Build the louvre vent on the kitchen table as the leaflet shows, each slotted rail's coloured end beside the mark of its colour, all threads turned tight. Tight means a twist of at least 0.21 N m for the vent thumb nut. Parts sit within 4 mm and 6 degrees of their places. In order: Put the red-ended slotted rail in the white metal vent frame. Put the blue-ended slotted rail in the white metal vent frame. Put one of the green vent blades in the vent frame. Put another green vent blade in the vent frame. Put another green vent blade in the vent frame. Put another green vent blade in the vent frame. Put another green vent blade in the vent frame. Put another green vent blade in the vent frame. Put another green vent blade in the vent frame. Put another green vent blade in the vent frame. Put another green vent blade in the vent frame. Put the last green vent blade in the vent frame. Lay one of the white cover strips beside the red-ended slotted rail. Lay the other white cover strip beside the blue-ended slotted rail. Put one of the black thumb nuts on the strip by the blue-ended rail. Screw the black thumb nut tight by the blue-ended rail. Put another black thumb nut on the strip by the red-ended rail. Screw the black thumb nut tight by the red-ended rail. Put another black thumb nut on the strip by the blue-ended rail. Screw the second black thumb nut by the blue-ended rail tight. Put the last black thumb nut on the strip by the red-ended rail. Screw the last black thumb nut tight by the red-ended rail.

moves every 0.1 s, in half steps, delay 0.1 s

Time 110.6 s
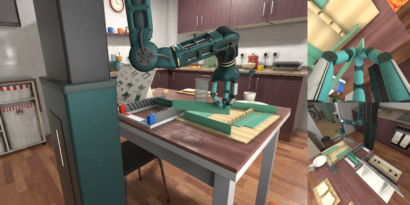C515 R565545411498600496451496413000t500489653i506503651m495503650e493498389

R432504578490430507500
R434502580491430504500
R434502577491432504500i476486481
R434502577489432502500
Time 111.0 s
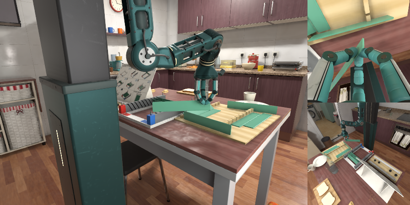C515 R551545426499599487498487401000t500489653i506503651m495503650e492498390

R434502580490430500500
R434502580492430498500
R432502578492432498500
R434502577491432497500
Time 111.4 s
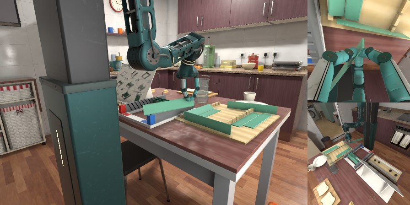C515 R538545442508598481545479413000t500489653i506503651m495503650e494498393

R432502578492432496500
R432502578491432494500
R432502578493432493500
R434502577494432492500
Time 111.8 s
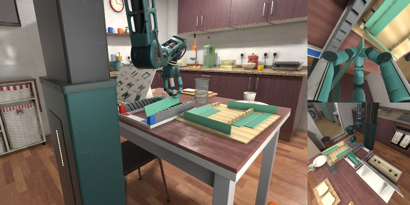C515 R524546458522596481579471445000t500489653i506503651m495503650e496497401

R432502578495430493500
R431502577497430492500t500529481i477486482
R433502575499432491500
R433502575500432490500
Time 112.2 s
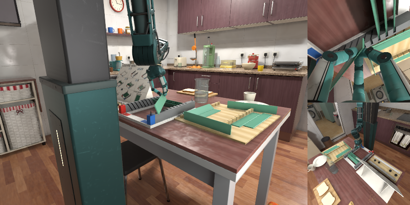C515 R511546474535593491593464490000t500489653i506503651m495503650e494495413

R435500574500432490500
R435502574502432489500
R435502574503432491500
R441506573504436492500
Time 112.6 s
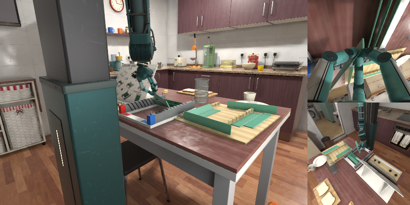C515 R498547489542590510584457533000t500489653i506503652m495503650e489491423

R452512565504444492500
R475522549504462495500
R496526529502482499500i478486483m525485478
R505518511
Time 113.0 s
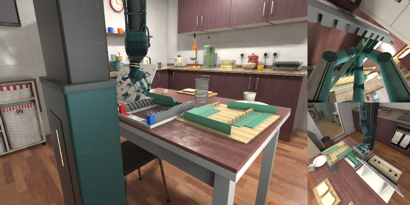C515 R488550503540587529563451561000t500489653i506503652m495503650e484486431

R504506502
hold
hold
R502504503502498499500
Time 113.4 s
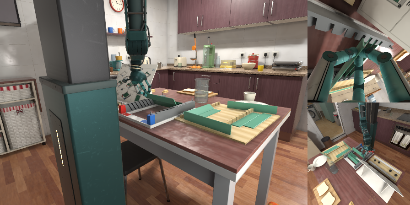C515 R488552505539587530562452562000t500489653i506503652m495503650e484486433

R505510507502496496500
R507512507t500529480i478487484
R507512507
R507514507
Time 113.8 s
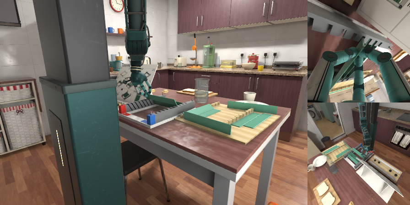C515 R489554506539586531560450562000t500489653i506503652m495503650e484485433

R507516507
R508518509
R508520509
R506512505
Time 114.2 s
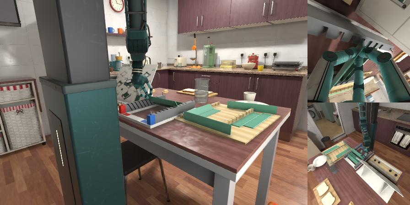C515 R490556507540586531560450562000t500489653i506503652m495503650e484484436

hold
hold
Ri479487485m526485477
R500500500t500523486i484490489m520488484
Rt500508496i494496497m507496495
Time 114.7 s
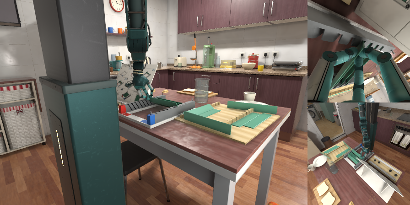C515 R492559508539586531560450562000t500489653i506503652m495503650e485483437

Rt500499500i501500500m499500500
Rt500499500m499501500
Rt500499500i502501500m499501500
Rt500499499i502501499m498501499
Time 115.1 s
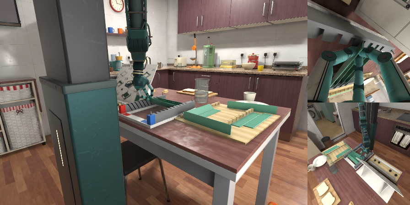C515 R492559508540586531560450562004t500486654i507504652m493504651e485483437

Rt500497499i506503500m496502500
Rt500497499i507504500m495503501
Ri505503500
Rt500500499i502501500m497502501
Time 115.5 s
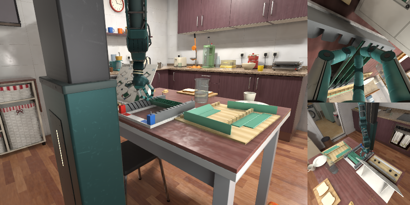C515 R491559508540586531560450562011t500483653i512507652m490506651e485483437

Rt500501500m498501501
hold
hold
R494488495t500496500i504502500m496503500
R489470488
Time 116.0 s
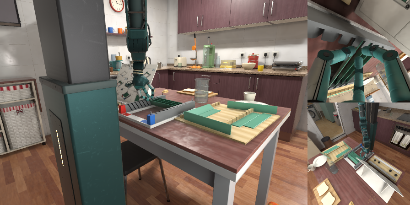C515 R491558508540586531560450562015t500483653i514508652m487508652e485483437

R487444485
R495428479502494499500
R528446459508472497500
R563478437511450495500
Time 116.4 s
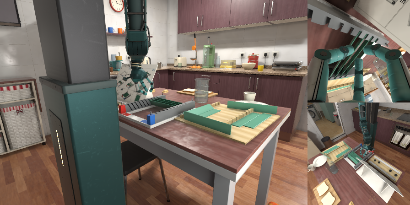C515 R490547504538586534558449564024t500480652i518510652m483510652e484486432

R585500422508438494500
R588506420504436495500
R584510418497436495500
R580512418488438494500
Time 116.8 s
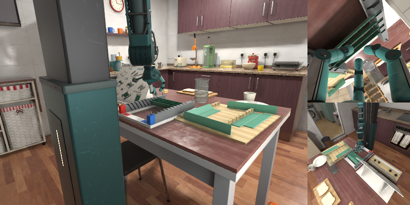C515 R506546490522583551525444579024t500479652i518510652m483510652e490495411

R575512419479440490500
R574512417474440487500
R573512416473440482500
R571510417474442479500
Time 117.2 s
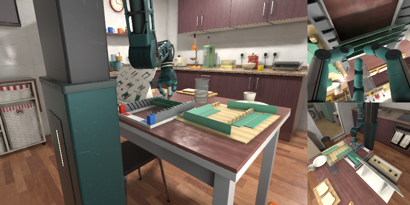C515 R521549473506589545485456588024t500479652i518510652m483510652e493497401

R571510417474440477500
R572510418475440478500
R572510418476440480500
R574508417476438483500
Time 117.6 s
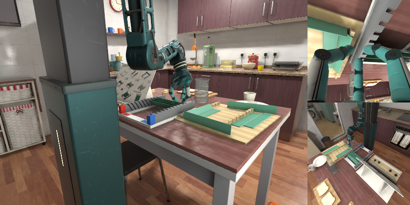C515 R535551456502595531444475579024t500479652i518510652m483510652e492498395

R576508416472440488500
R575508419468442493500
R568514426467448494500
R560524439471456493500
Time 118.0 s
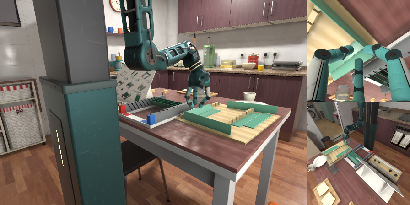C515 R550552438498599512415492552024t500479652i518510652m483510652e491498391

R539532461482472495500
R519532482492488496500
R505522497
R501510502499500498500
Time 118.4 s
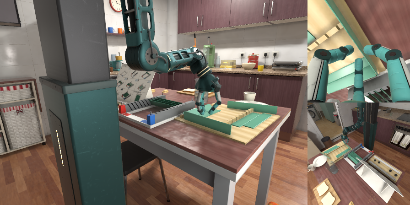C515 R557558431500600501407499537024t500479652i518510652m483510652e492498392

hold
hold
hold
hold
R500514500500498500500
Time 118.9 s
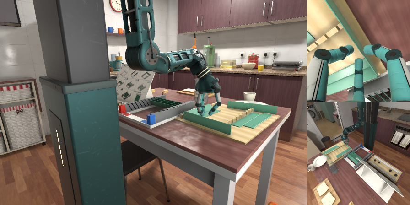C515 R557559431500600501407500537024t500479652i518510652m483510652e492498392

R500528500
R500536500
R501534502
R500522500
